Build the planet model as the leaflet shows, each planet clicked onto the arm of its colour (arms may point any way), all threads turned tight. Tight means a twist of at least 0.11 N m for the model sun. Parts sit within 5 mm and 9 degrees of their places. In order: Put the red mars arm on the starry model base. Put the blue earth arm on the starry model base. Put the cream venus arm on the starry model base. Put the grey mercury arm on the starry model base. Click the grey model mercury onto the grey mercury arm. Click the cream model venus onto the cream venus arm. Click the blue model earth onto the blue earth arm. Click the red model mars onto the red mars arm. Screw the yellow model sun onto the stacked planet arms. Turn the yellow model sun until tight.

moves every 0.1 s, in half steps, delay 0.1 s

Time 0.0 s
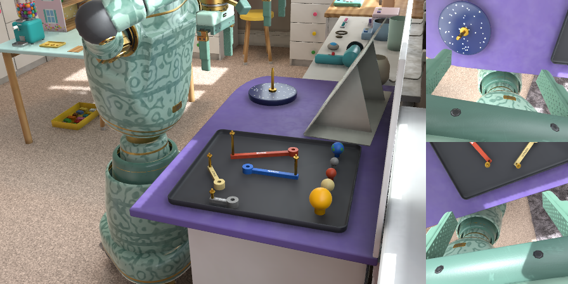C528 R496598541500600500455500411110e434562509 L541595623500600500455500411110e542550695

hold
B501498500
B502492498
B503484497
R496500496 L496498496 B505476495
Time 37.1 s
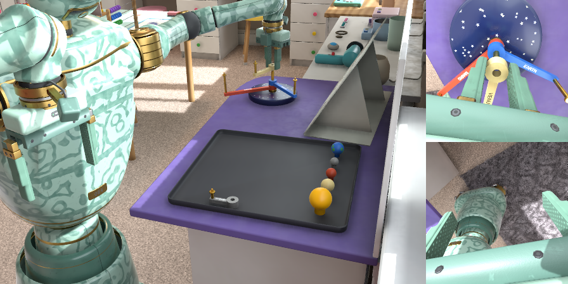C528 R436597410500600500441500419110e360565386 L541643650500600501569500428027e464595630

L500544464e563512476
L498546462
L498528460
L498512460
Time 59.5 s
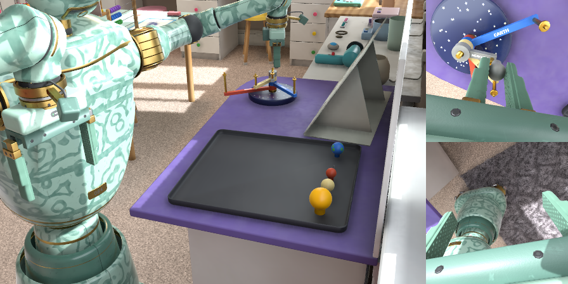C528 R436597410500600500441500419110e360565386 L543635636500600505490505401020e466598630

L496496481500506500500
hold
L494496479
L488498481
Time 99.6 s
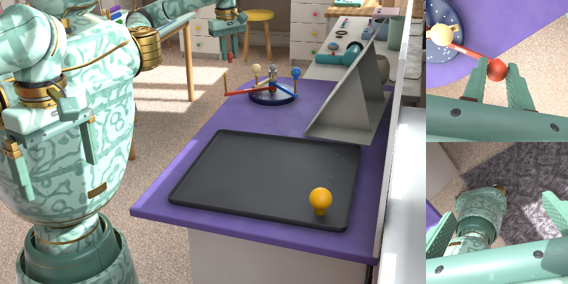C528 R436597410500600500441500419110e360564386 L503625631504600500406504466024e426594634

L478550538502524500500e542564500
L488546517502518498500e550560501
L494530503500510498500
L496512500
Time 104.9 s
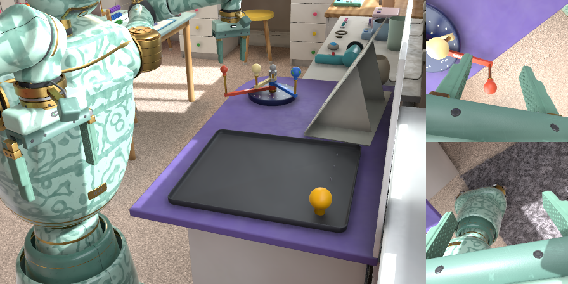C528 R436597410500600500441500419110e360564386 L508626620498600501405499469061e432585634

L529504388498482500500e617492498
L529504388498482500500e621496492
L532504387498482498500e624500487
L529502388496482498500e625502479
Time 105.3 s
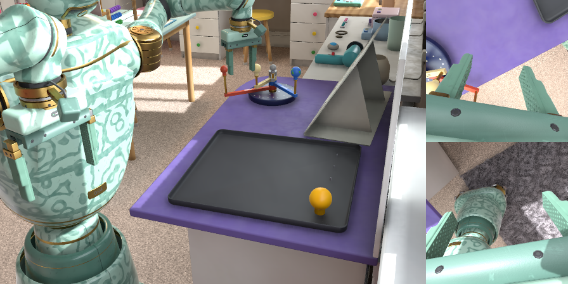C528 R436597410500600500441500419110e360564386 L515628597499600501410499456061e448581633

L529502388496482500500e630510471
L529502388498482500500e633520461
L530502384498482500500e634530451
L530502384498482500500
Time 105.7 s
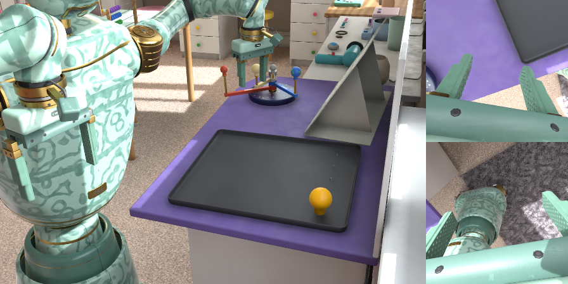C528 R436597410500600500441500419110e360565386 L522629575499600501417500444061e470581627

L530500382496482500500
L528500384496482500500
L528500384498482500500
L528502386500482500500e592546407
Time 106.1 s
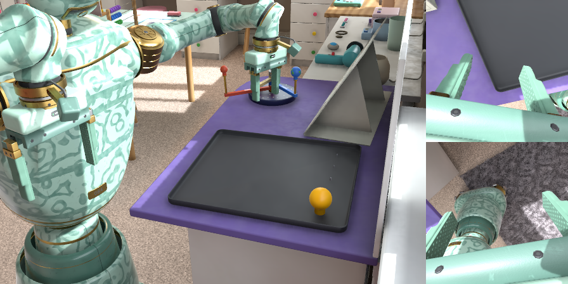C528 R436597410500600500441500419110e360565386 L529630552499600500425499434061e493592612

L528502384500482500500
L528500386500482498500
L527502388500482500500
L527502390498482500500
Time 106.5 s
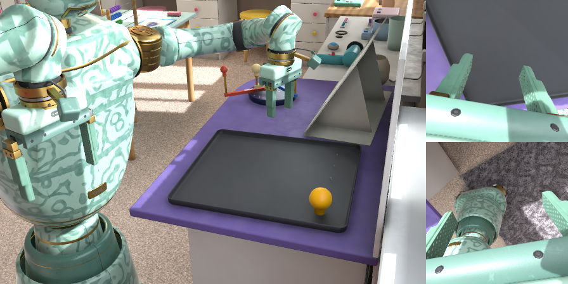C528 R436597410500600500441500419110e360564386 L536631529499600501434500425061e509595591

L529502388498482498500
L527502390498482498500
L527502390498482498500
L529504390498480498500
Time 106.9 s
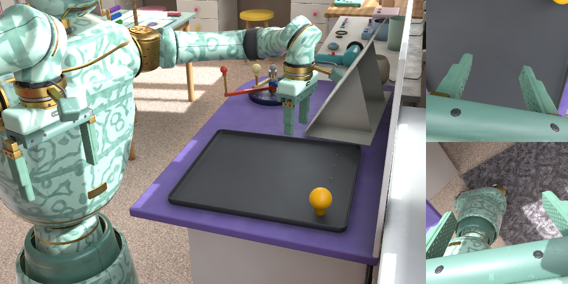C528 R436597410500600500441500419110e360564386 L542632509499600501443500418061e515595574

L527506390498480500500
L527514394498482500500e497530391
L524526400498482498500
L518548425498482498500
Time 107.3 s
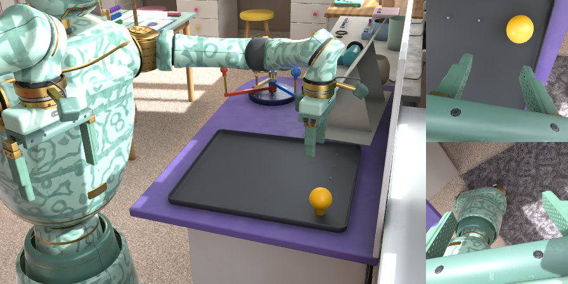C528 R436597410500600500441500419110e360565386 L550636484499600501456500410061e516596545

L511558451498482498500
L504554478498484498500
L499540494498488498500
L496520502
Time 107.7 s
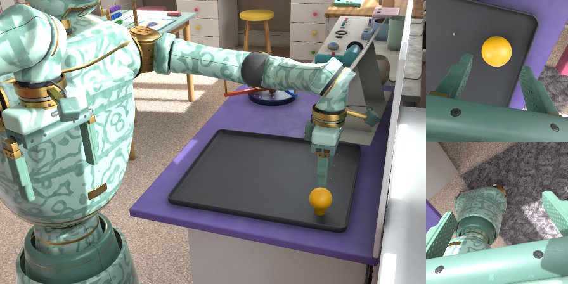C528 R436597410500600500441500419110e360564386 L552646477499600501465501406061e514601537

L496506504498498498500
hold
hold
L490518501
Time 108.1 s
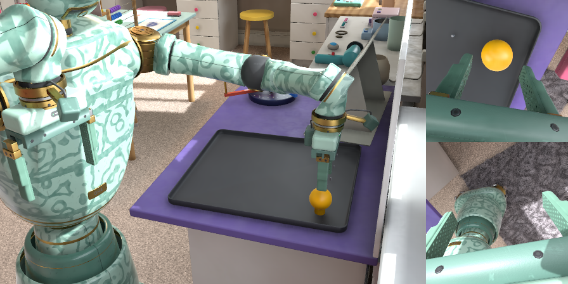C528 R436597410500600500441500419110e360565386 L552648478500600500467500406061e514603538

L486540501
L488550501
L492546501
L492536501
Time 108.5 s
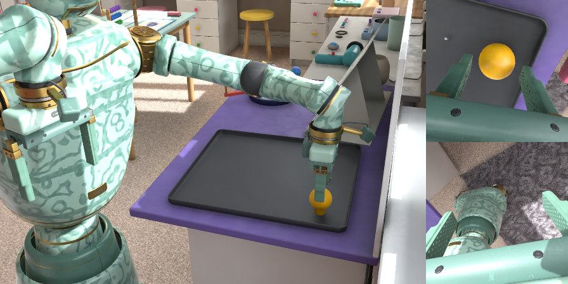C528 R436597410500600500441500419110e360565386 L551657478500600500467500406061e513609539

L494522499
L494508499
hold
hold
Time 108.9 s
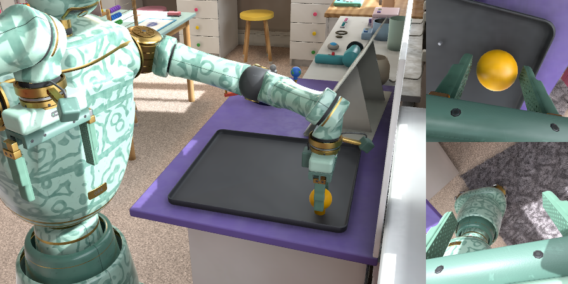C528 R436597410500600500441500419110e360565386 L551661478500600500467500406061e513611539

hold
L494498499500500500477
hold
hold
hold
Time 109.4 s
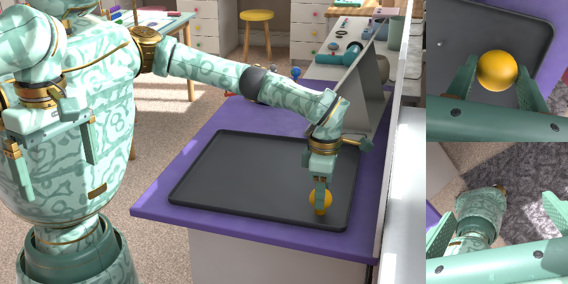C528 R436597410500600500441500419110e360565386 L551661478500600500467500406047e513611539

L494486501
L494466501
L494442499500496500500
L494420499500492500500
L493406505500486500500
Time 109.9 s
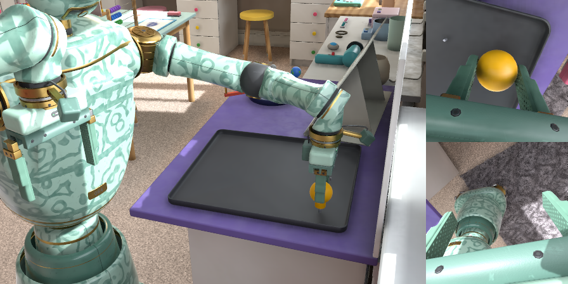C528 R436597410500600500441500419110e360565386 L551653478500600500468500405047e514605539

L492396515500480500500
L492398535500476500500
L492412561500476500500
L491436584500476500500
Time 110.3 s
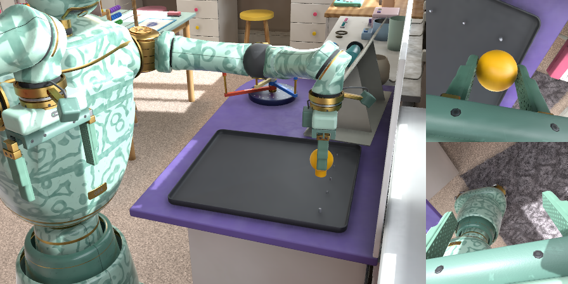C528 R436597410500600500441500419110e360565386 L551635481500600500481500402047e516595543

L492460600500476500500
L491478606502476502500e498510600
L491488610502474502500
L491490610502474502500
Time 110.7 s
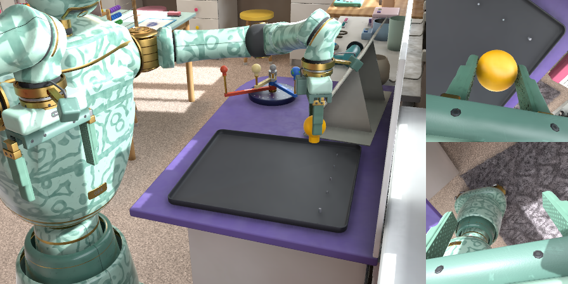C528 R436597410500600500441500419110e360565386 L550625504500600499500499400047e516589568

L491490610502476500500
L491488610500476500500
L491490608500476500500
L491490608502476500500
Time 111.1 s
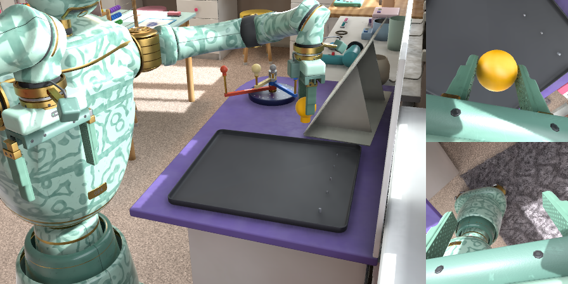C528 R436597410500600500441500419110e360565386 L549624525500600499516499401047e512588584

L491490608502476500500
L491488610500474502500
L489488609500474502500
L489488609500476500500
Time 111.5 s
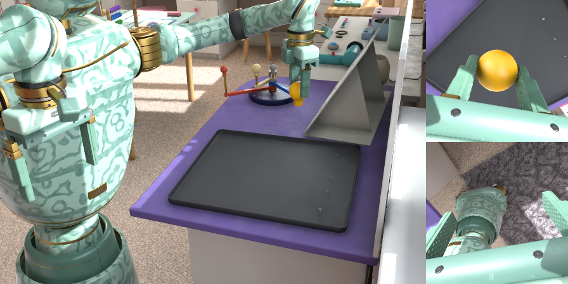C528 R436597410500600500441500419110e360565386 L548623548500600499534499406047e502588602

L491488608502476500500
L491490610502476500500
L491490612500476502500
L489488609500476500500
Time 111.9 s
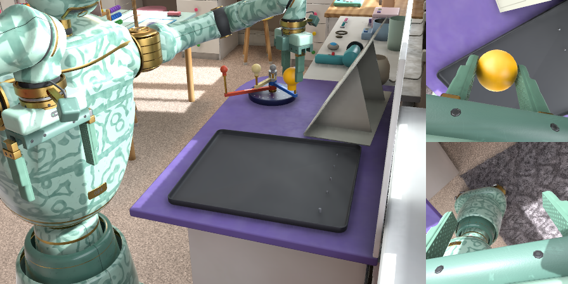C528 R436597410500600500441500419110e360565386 L546622572500600499550499413047e490589616

L489488609500474500500
L489488607502476500500
L491490606500476500500
L489490603500478500500
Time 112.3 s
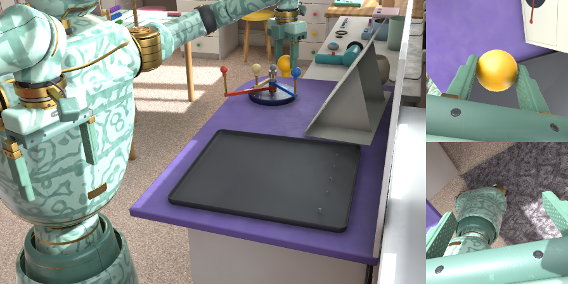C528 R436597410500600500441500419110e360565386 L545620596500600499564499424047e478589624

L490490601500478500500
L490490599502478498500
L492490600502480498500
L492490598502482498500
